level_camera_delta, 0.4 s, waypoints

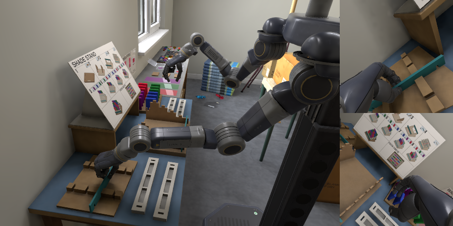R 34 402 1135, 0 100 0, -100 0 -8, 30, tips 15 24 124, 24 69 125, 6 69 125, -10 40 66, -21 39 60. L -203 603 614, -9 100 1, 98 9 -16, 0, tips 15 -39 124, 24 -53 125, 6 -53 126, -10 -40 62, -19 -35 60. Base. Camera 644, 2 47 88, 100 -5 0

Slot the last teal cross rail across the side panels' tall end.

R500500500500500500501t500500500m500500500r500500500l500500500 L508451517500500500500t506460477i495521489m498522486r500500500l501500500 B500500500
